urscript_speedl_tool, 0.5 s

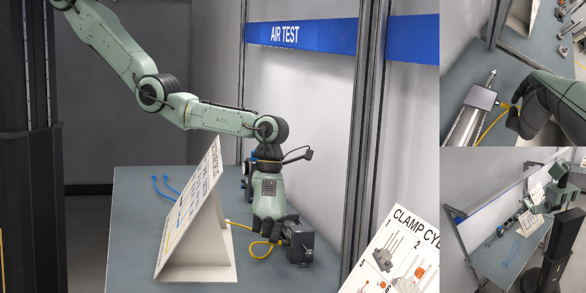R 140 491 1263, 0 91 43, -8 42 -90, 1, tips 21 41 127, 24 69 131, 8 54 76, -13 52 68. Base. Camera 565, 1 21 98, 100 -3 0

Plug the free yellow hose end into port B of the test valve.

speedl(in_tool([-0.004, -0.002, -0.012, 0.00, 0.00, 0.00]), a=5)
rq_move(228)
set_thumb([0.001, -0.010, 0.002])
set_index([-0.002, 0.012, 0.000])
set_middle([0.000, -0.002, 0.018])
set_ring([0.000, -0.005, 0.018])
set_base([0.000, 0.000, 0.000])
